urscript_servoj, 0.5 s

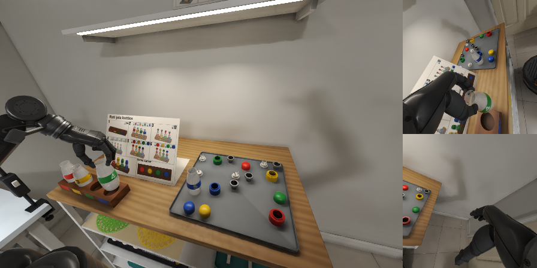R joints 123 35 -60 97 83 -115 58, 446 -157 408, 0 0 -100, 100 0 0, 96, tips 15 -12 123, 21 106 124, 4 106 125, -13 107 122, -28 104 102. L joints 102 123 -66 97 121 -96 -48, 186 580 213, 0 0 -100, -86 51 0, 29, tips 15 -24 124, 24 -67 125, 7 -68 125, -10 -43 56, -22 -42 51. Torso joints 217. Base. Camera 122 61 510, 65 58 -49, 63 -77 -7
servoj([2.1471, 0.6113, -1.0405, 1.6897, 1.4568, -2.0050, 1.0142]) # right
rq_move(0) # right
set_thumb([0.015, -0.012, 0.123]) # right
set_index([0.021, 0.106, 0.124]) # right
set_middle([0.004, 0.106, 0.125]) # right
set_ring([-0.013, 0.107, 0.122]) # right
set_little([-0.028, 0.104, 0.102]) # right
servoj([1.7856, 2.1519, -1.1574, 1.6902, 2.1136, -1.6770, -0.8444]) # left
rq_move(179) # left
set_thumb([0.015, -0.024, 0.124]) # left
set_index([0.024, -0.067, 0.125]) # left
set_middle([0.007, -0.068, 0.125]) # left
set_ring([-0.010, -0.043, 0.056]) # left
set_little([-0.022, -0.042, 0.051]) # left
set_torso([0.217])
set_base([0.000, 0.000, 0.0000])

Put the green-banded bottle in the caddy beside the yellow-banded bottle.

servoj([2.1470, 0.6122, -1.0402, 1.6898, 1.4571, -2.0053, 1.0135]) # right
servoj([1.7142, 2.0760, -1.1365, 1.2482, 1.9841, -1.6856, -0.9945]) # left
rq_move(218) # left
set_thumb([0.016, -0.040, 0.120]) # left
set_index([0.023, -0.059, 0.123]) # left
set_middle([0.006, -0.060, 0.123]) # left
set_ring([-0.011, -0.042, 0.056]) # left
set_little([-0.021, -0.042, 0.050]) # left
set_base([0.000, 0.000, -0.0001])
